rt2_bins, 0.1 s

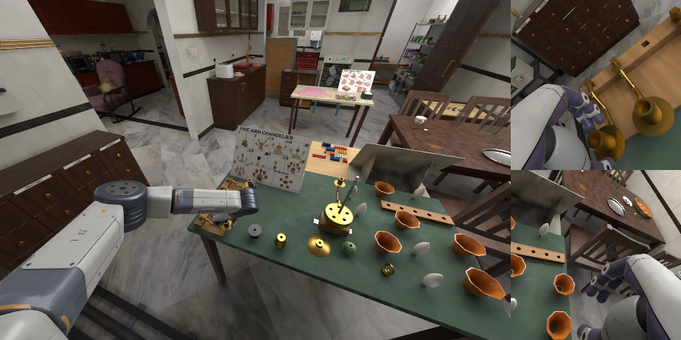R 322 -628 1178, 6 -7 -100, 64 -76 9, 34, tips 15 22 124, 24 71 125, 6 72 125, -10 40 66, -21 39 60. L 542 121 853, 0 2 -100, -36 -93 -2, 42, tips 15 -19 124, 24 -75 126, 6 -75 125, -10 -40 66, -22 -39 59. Base. Head 0 40. Camera 135 0 1477, 77 0 -64, 0 -100 0

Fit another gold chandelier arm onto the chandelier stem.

0 128 128 128 128 128 128 164 128 128 128 128 128 128 128 128 128 128 128 128 128 128 128 128 128 128 128 128 128 168 128 122 128 128 133 128 128 133 128 128 128 128 128 128 128 128 128 128 128 128
